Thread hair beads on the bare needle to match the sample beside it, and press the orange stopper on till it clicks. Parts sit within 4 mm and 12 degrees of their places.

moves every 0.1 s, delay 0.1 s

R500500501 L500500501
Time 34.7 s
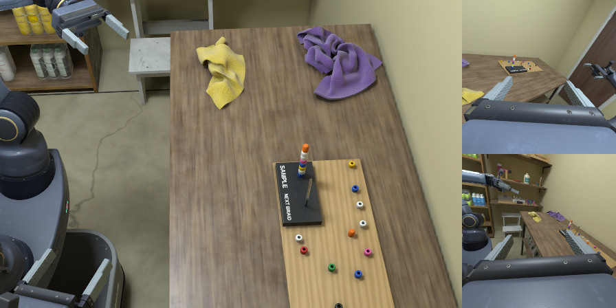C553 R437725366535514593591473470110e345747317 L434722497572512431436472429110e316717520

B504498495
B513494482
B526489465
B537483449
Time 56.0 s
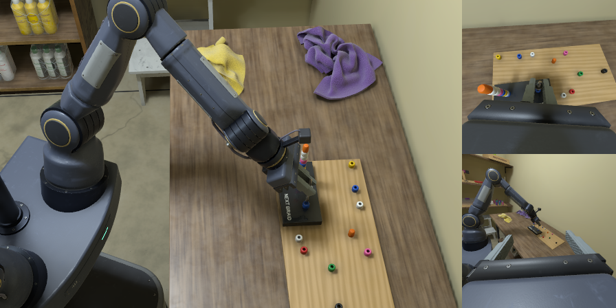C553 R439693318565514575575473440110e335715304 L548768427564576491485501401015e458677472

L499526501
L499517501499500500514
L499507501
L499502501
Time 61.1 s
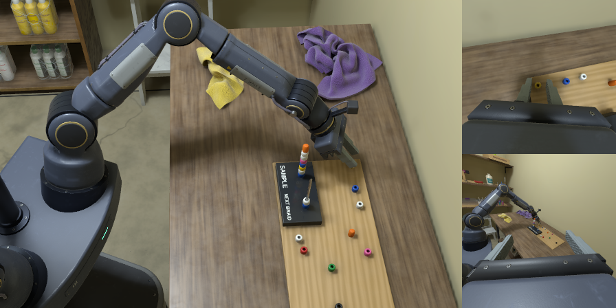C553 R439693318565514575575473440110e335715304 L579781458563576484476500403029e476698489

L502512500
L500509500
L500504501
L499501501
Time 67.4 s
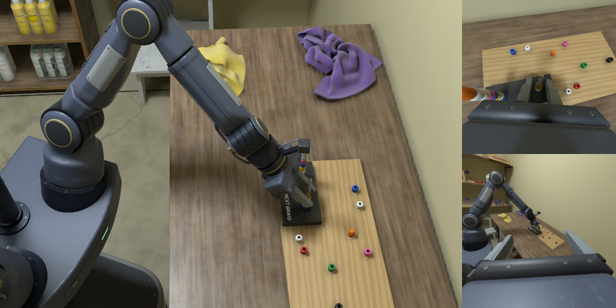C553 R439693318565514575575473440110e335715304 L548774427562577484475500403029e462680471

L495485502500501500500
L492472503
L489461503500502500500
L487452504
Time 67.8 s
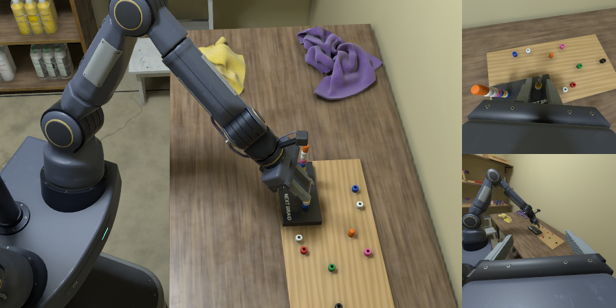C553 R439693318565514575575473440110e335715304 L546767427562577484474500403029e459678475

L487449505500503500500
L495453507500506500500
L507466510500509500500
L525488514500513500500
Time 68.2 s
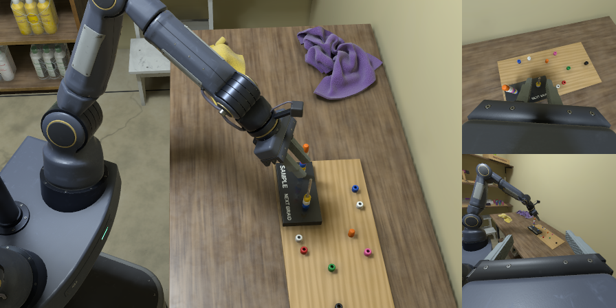C553 R439693318565514575575473440110e336715304 L543747430561576479468500405029e448674483

L538507516500517500500
L545518518500519500500e543536526
L546519518500520500500e548549535
L545520519500519499500e548559534
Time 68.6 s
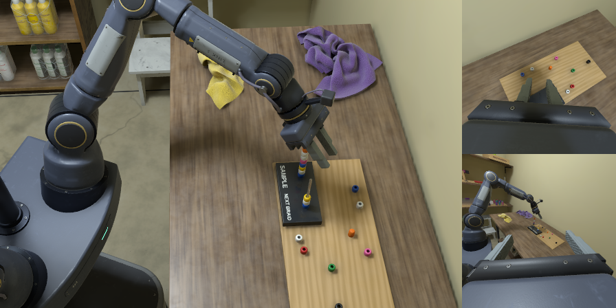C553 R439693318565514575575473440110e336715304 L559750435554577466446500416029e458682490

L543523518499518499500e546566528
L534534513499514499500e538562517
L524543508500510499500e529550507
L513546501
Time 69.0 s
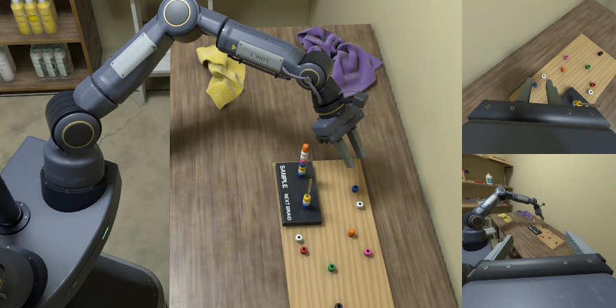C553 R439693318565514575575473440110e335715304 L575762442545577454428500430029e476707502

L506543498
L501532497500500500500
L500518498
L500507499
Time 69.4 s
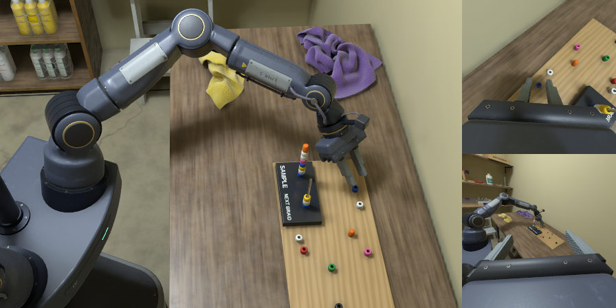C553 R439693318565514575575473440110e335715304 L578778441544577453427500432029e482719502

L500503500
hold
L499499500
hold
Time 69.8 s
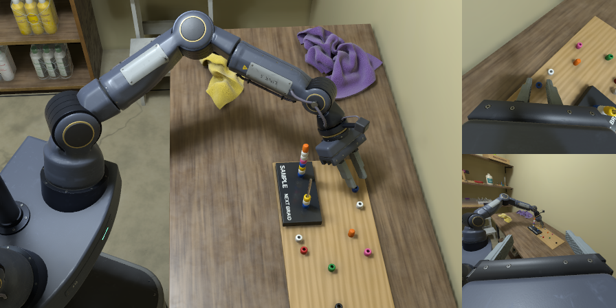C553 R439693318565514575575473440110e335715304 L578780441544577453427500432029e483720502

hold
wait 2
L501506499
L503512497
L502516497
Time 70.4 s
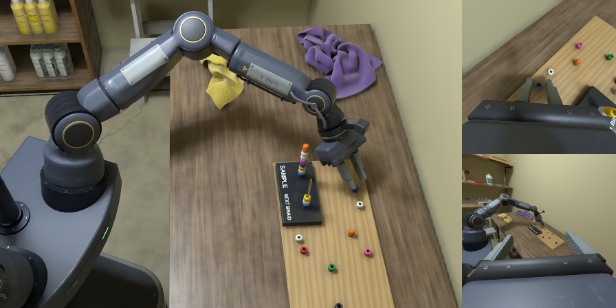C553 R439693318565514575575473440110e335715304 L578781440544577453427500432029e483720502

L500514499
L499509501
hold
hold
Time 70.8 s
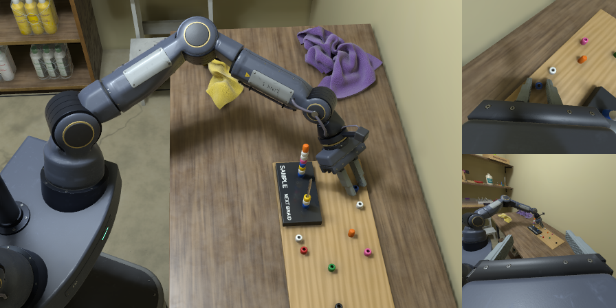C553 R439693318565514575575473440110e335715304 L579786440544577453427500432029e485724501

L499499500500500500480
hold
hold
hold
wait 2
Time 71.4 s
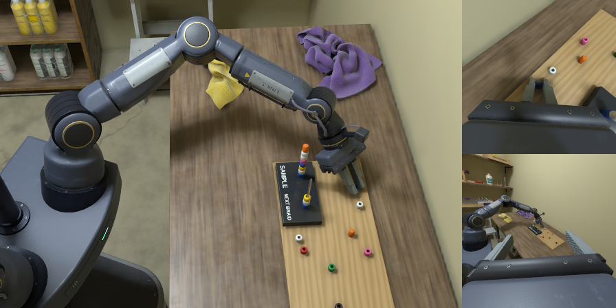C553 R439693318565514575575473440110e335715304 L579786440544577453427500432015e485724501

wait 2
L499494500
L499486500
L500473500500499500500
L500462501500498500500
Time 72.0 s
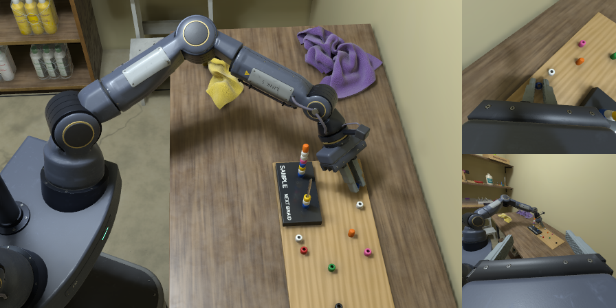C553 R439693318565514575575473440110e335715304 L579782440544577453427500432015e484722501

L499453501500498500500
L498448500500498500500
L493448498500494500500
L487456496500490500500
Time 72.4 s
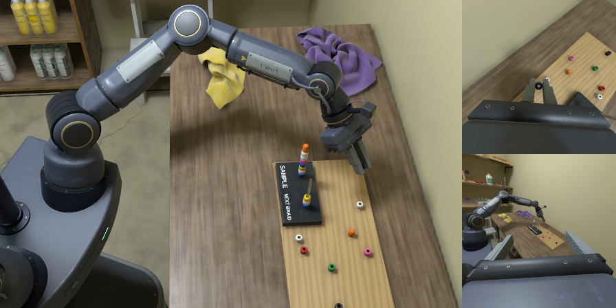C553 R439693318565514575575473440110e335715304 L579763439545577454429500430015e481714500

L480469493500486499500
L476485490500484500500e476461490
L471495489500483500500
L468497488500484500500
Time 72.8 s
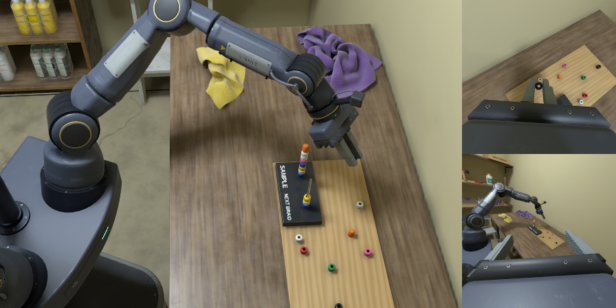C553 R439693318565514575575473440110e335715304 L570752436554577465445500416015e473699497

L467499488500488500500
L467500487499493500500
L468502487
L471502488500499501500
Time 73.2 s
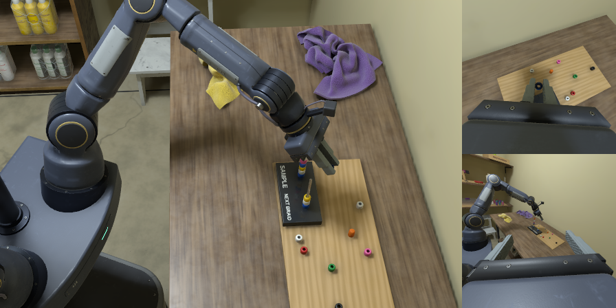C553 R439693318565514575575473440110e335715304 L557752431559576473458500409015e463686491

L478501491
L485500494
L492500498
L496500499
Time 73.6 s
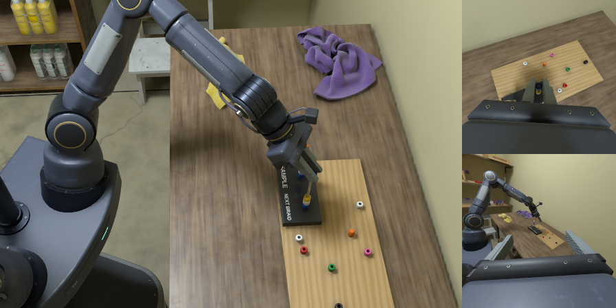C553 R439693318565514575575473440110e336715304 L549753427559577474459500409015e458681490

hold
hold
L499499501
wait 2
L499503500
L499507500
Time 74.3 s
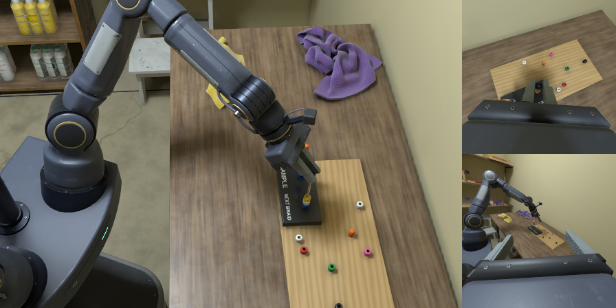C553 R439693318565514575575473440110e335715304 L548753427558577473458500409015e457681490

L499514500
L499520501
L499530501
L500534501
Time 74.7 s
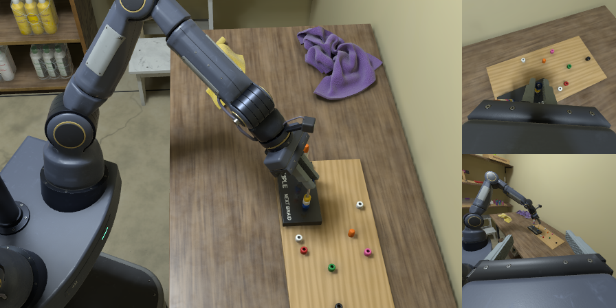C553 R439693318565514575575473440110e335715304 L548760426558577473458500409015e459682489

L499530501
L499519501500500499514
hold
L499502501500500500500
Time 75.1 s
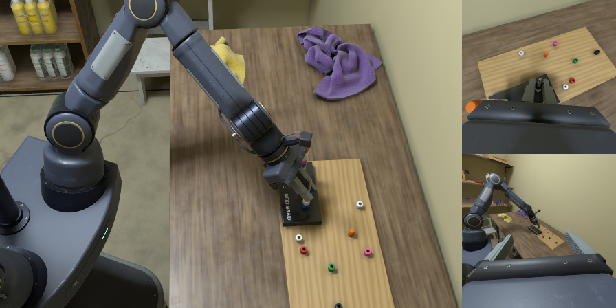C553 R439693318565514575575473440110e335715304 L548771427559576473458501409015e463684486

hold
hold
hold
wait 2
L498493502
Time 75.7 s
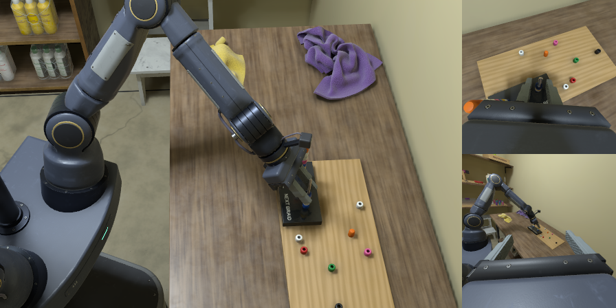C553 R439693318565514575575473440110e335715304 L548771427559577473458500409029e464684486

L496485503
L493472504
L490461505
R499499501 L488452506500499500500
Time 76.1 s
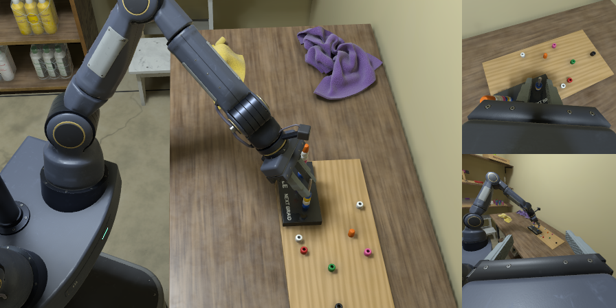C553 R439693318565514575575473440110e335715304 L546763428559576473458500409029e460683488

L488452505
L494458499500499500500
L503472491500498500500
L517498481499497499500
